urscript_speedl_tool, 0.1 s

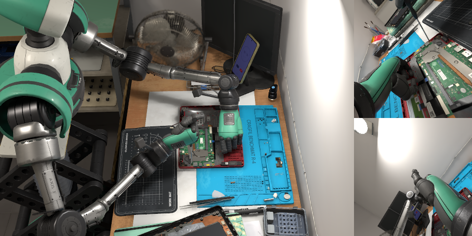R -15 1030 1150, 28 -35 89, 93 -13 -34, 0, tips 54 100 77, 23 46 56, 5 45 53, -12 42 47, -29 41 43. L 86 1236 1175, 0 100 1, 3 -1 100, 1, tips 18 -35 106, 18 -59 108, 7 -43 74, -10 -40 65, -21 -39 59. Base. Camera 1246, -4 68 73, 100 6 0

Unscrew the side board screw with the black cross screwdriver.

speedl(in_tool([0.003, -0.028, -0.002, 0.55, 0.04, 0.19]), a=5) # right
rq_move(255) # right
set_thumb([0.000, 0.000, 0.000]) # right
set_index([0.000, 0.000, 0.000]) # right
set_middle([0.000, 0.000, 0.000]) # right
set_ring([0.000, 0.000, 0.000]) # right
set_little([0.000, 0.000, 0.000]) # right
speedl(in_tool([0.000, 0.000, 0.000, 0.00, 0.00, 0.00]), a=5) # left
rq_move(248) # left
set_thumb([0.000, 0.000, 0.000]) # left
set_index([0.000, 0.000, 0.000]) # left
set_middle([0.000, 0.000, 0.000]) # left
set_ring([0.000, 0.000, 0.000]) # left
set_little([0.000, 0.000, 0.000]) # left
set_base([0.000, 0.000, 0.00])
